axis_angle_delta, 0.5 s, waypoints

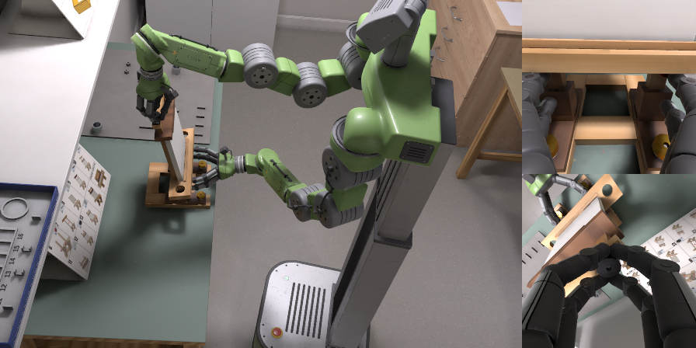R 637 16 414, -2 -1 -100, 45 89 -1, 0, tips 19 -6 146, 18 9 147, -18 6 147, -18 -7 148. L 551 -78 99, 96 19 -21, 19 -98 0, 124, tips 19 70 146, 18 -69 147, -18 -70 147, -18 70 147. Base. Camera 234 1166 1579, 4 -65 -76, -98 -18 10

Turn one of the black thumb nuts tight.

right position: 0.0 0.1 -0.2; rotation: -0.02 -0.01 -1.00 44.4; thumb: -0.1 2.2 -1.4; index: 0.0 -3.8 -2.3; middle: 0.0 -3.5 -2.4; ring: 0.0 3.5 -2.3
left position: 0.0 0.0 0.0; rotation: -0.38 0.36 -0.85 0.2; gripper: 12.5; thumb: 0.0 -0.1 0.0; index: 0.0 -0.1 -0.1; middle: 0.0 0.0 0.0; ring: 0.0 0.1 0.0
base: 0.0 0.0 0.0
